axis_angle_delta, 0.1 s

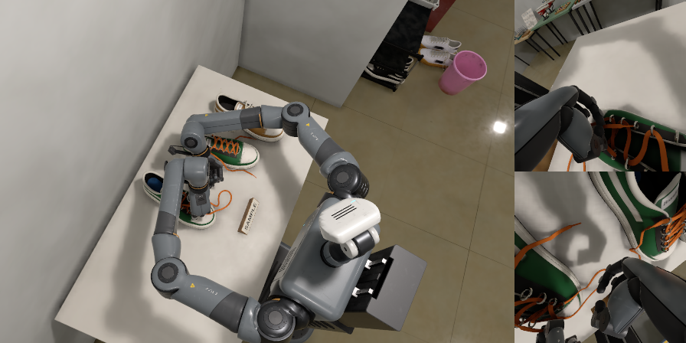R 464 -82 89, -58 70 -42, -19 -62 -76, 3, tips 18 32 107, 25 61 109, 6 43 75, -13 40 67. L 477 3 84, 22 -8 -97, 72 -66 22, 0, tips 17 -39 108, 24 -50 109, 6 -45 64, -14 -43 56. Base. Camera 238 274 1452, 8 -35 -93, -86 -50 11

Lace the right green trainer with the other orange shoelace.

right gripper: 0.4; thumb: -0.1 0.0 0.0; index: 0.0 0.0 0.0; middle: 0.0 0.0 0.0; ring: 0.0 0.0 0.0
left position: 0.6 0.2 0.0; rotation: 0.01 0.02 1.00 0.5; thumb: 0.1 -0.5 -0.2; index: 0.0 0.5 -0.3; middle: 0.0 0.0 0.0; ring: 0.0 0.0 0.0
